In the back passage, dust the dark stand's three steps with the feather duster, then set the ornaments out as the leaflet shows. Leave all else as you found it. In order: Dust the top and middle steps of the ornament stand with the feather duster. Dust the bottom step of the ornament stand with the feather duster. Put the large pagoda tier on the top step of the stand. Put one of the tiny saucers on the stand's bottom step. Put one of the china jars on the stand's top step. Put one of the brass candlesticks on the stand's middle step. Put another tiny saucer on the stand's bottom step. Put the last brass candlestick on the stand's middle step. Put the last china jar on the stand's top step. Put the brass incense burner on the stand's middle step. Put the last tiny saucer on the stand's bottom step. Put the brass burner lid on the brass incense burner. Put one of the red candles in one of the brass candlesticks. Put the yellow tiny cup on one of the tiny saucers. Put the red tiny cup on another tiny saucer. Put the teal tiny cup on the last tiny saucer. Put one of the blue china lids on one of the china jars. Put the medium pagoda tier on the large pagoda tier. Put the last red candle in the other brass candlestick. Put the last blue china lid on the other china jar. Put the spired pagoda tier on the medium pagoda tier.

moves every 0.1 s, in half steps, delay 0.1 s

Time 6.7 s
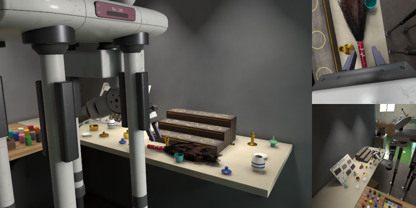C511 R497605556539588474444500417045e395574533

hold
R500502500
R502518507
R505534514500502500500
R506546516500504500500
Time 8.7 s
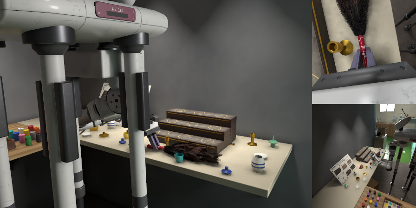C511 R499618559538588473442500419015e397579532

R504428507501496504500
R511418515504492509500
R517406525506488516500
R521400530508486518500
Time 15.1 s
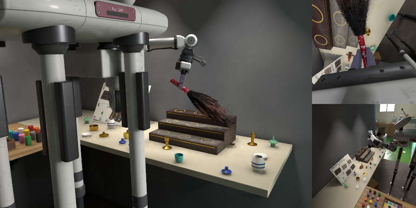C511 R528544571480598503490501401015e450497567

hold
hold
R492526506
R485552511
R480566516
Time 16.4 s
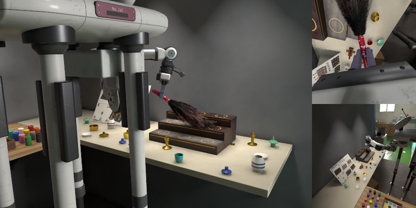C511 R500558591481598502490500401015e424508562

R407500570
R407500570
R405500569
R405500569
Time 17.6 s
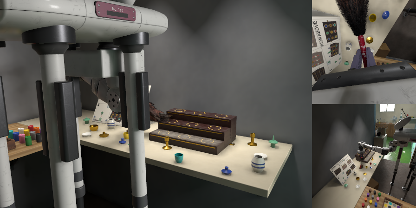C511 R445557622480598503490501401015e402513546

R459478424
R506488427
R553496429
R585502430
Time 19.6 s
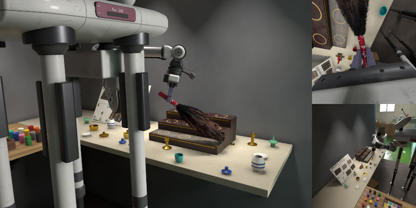C511 R513561554479598503490500401015e435504566

R468552523
R447530540
R424510555
R407500566e412508449
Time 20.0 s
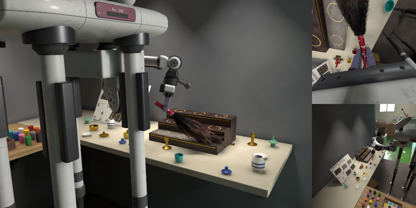C511 R504570561481598502490500401015e423510563

R405500567e417502442
R407500570
R407500570
R405500569
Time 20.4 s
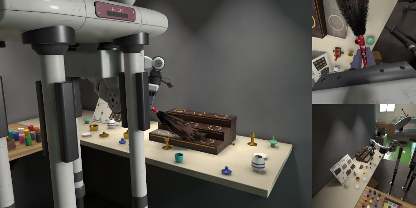C511 R484570575481598502490500401015e406513551

R405500569
R405500569
R407500570
R407500570
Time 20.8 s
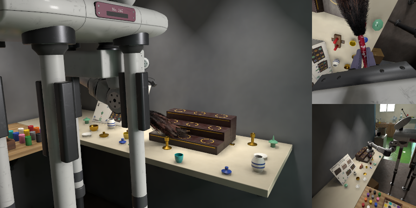C511 R467570588481598502490500401015e399516543

R407500570
R405500569
R407498568
R420494556
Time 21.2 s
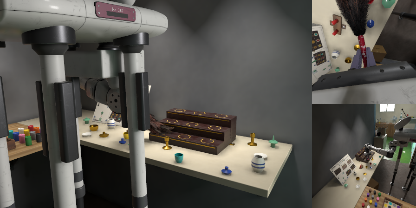C511 R444570604481598502490500401015e393519537

R436484542
R451454525
R460426511
R468422504
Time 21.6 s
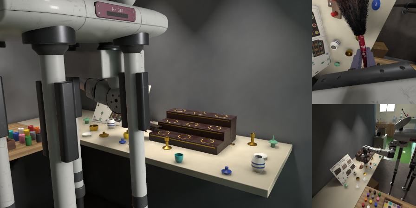C511 R432565612480598502490500401015e393518536

R477438502
R487466503
R496488501
hold
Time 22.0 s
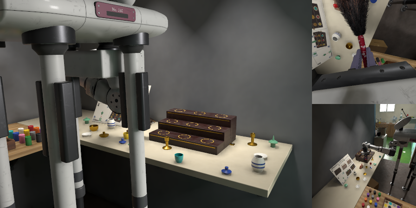C511 R427553612480598503490501401015e394512534

hold
hold
R520514486497504495500
R540530471496506491500
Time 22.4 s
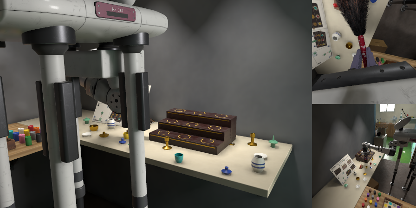C511 R427553612480598503490501401015e393513534

R560542457495510486500e489504485
R575548447494512484500e489504485
R585552439492514482500e489520493
R587552439491514479500
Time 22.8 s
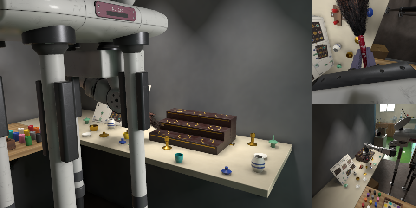C511 R441562602489599500482498402015e391515531

R587550439491516477500
R590548438491516477500
R588546437491516477500
R588548437491516477500
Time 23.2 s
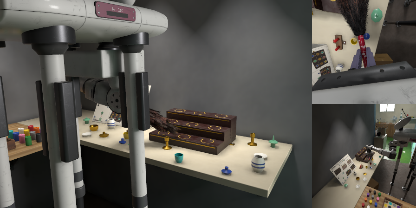C511 R457571591503600495472496404015e390522532

R587550439492518475500
R585550439490518475500
R583552438489516477500
R583556440491516479500
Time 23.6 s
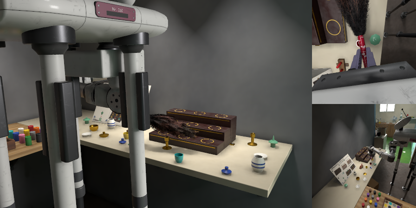C511 R475582578518598488459496409015e389533535

R578562443493516480500
R573568446493516480500
R563578452493514480500
R553586462492512482500
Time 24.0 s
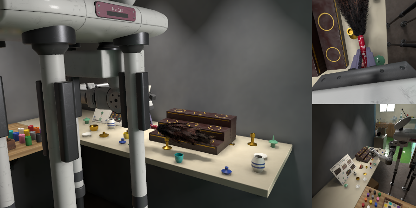C511 R494597565532592478447498415015e393551541

R533584475495510486500
R515576489498506491500
R503560497499502496500
R500542500
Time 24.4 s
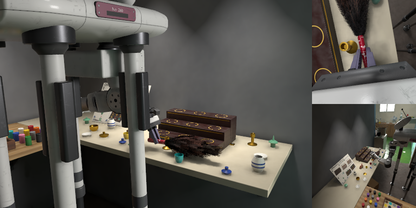C511 R500614560538588473442500419015e395562539

R500520502
hold
R498500500
hold
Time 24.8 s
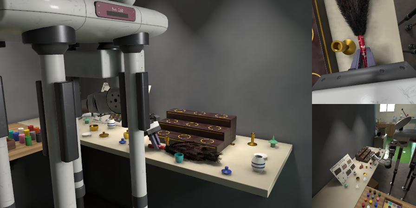C511 R500618560538588473442500419015e395563539

hold
hold
R500500500500500500526
hold
R500498500
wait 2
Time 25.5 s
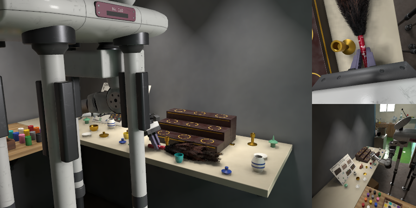C511 R500618560538588473442500418020e395563539

hold
hold
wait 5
R500474500
R500450500500502500500
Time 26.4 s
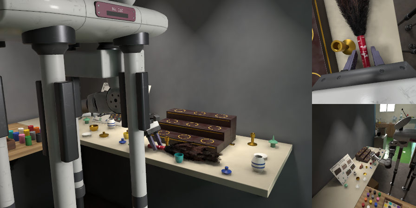C511 R500618560538588473442500418041e395562539

R500448500502506500500
R498458501504512501536
R494460500510522502500
R491458502513532505500
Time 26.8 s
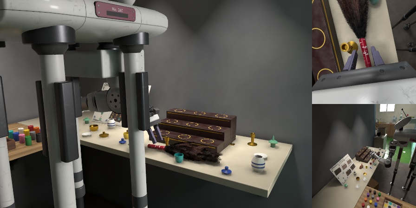C511 R499607560536589473437502422041e395556542

R485462502513536505500
R479466503513536505500
R472474503515538506500
R466480504515538506500
